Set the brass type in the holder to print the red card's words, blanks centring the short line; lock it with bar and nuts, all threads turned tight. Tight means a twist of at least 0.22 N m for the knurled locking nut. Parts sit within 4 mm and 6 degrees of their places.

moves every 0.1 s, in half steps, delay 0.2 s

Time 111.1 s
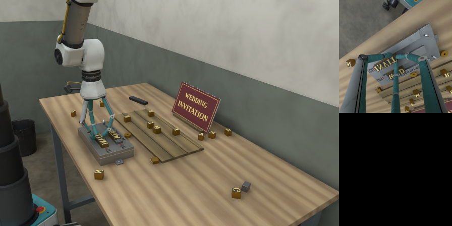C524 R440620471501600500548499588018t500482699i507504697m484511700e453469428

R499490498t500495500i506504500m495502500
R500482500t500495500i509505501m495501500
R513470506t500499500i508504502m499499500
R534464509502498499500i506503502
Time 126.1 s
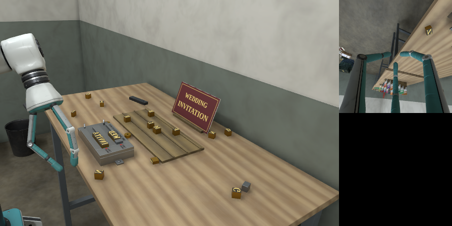C524 R440602399536587467586482548032t500478700i519511700m481512700e396472362

R493516604510478527500e508596497
R492510614511474529500
R490502622513468527500
R489494625513464527500e528576525
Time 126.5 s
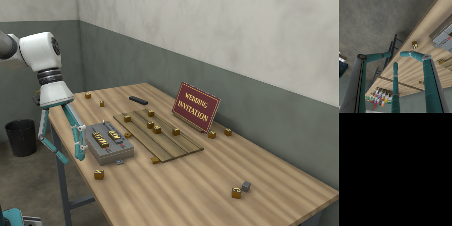C524 R439606414526593475583492555032t500478700i519511700m481512700e395489359

R488488626513462525500e532566532
R488480623512460523500e538554537
R487474617511460521500
R485470611510458520500
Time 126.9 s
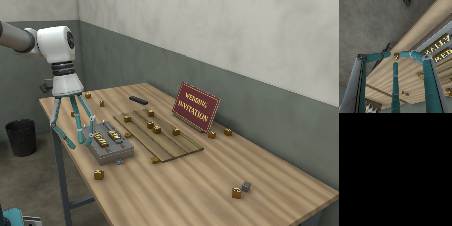C524 R437606434515598485572499570032t500478700i519511700m481512700e400503362

R483466603511460517500
R483464596510460515500e535522540
R484464586509464514500
R483466575506466510500
